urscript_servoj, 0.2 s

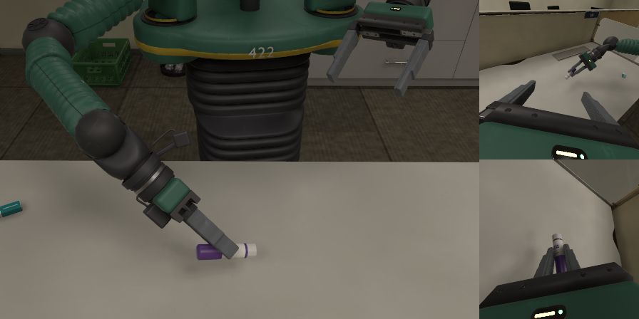R joints 55 104 89 84 107 -51 -101, 631 -128 96, 32 65 -69, 77 25 59, 24. L joints 18 7 1 141 94 47 31, 475 127 297, 61 -57 -55, -74 -67 -12, 110. Torso joints 615. Camera 1097 -167 639, -78 10 -62, 13 99 0
servoj([0.9578, 1.8218, 1.5453, 1.4725, 1.8762, -0.8842, -1.7566]) # right
rq_move(200) # right
servoj([0.3203, 0.1155, 0.0121, 2.4652, 1.6477, 0.8242, 0.5352]) # left
rq_move(0) # left
set_torso([0.615])

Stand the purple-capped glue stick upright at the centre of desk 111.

servoj([1.0001, 1.7879, 1.5168, 1.5632, 1.7711, -0.8102, -1.7784]) # right
rq_move(255) # right
